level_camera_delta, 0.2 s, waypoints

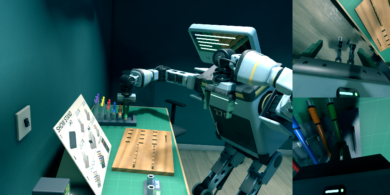R -94 542 1568, 0 100 9, 100 0 9, 9. L 302 311 993, 0 100 0, -53 0 85, 110. Base. Camera 601, 2 27 96, 100 -6 0

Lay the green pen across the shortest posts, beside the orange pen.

R500505500500500500491 L500500500 B500500500
